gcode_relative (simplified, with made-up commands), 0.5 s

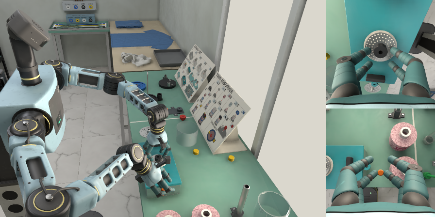R 497 -274 136, 57 0 -82, 0 -100 0, 29, tips 18 -23 131, 19 23 131, -19 14 129, -19 -14 130. L 502 -55 98, 0 0 -100, -99 -13 0, 40, tips 19 28 132, 19 -28 131, -19 -27 131, -19 27 131. Base. Camera 335 -891 885, 19 82 -54, 98 -20 3

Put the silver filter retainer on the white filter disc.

T1 G91 G1 X0.0 Y0.0 Z0.0 A0.0 B0.0 C0.0 S29.8
T2 G91 G1 X-12.3 Y-14.5 Z0.7 A0.1 B-0.1 C59.2 S40.0
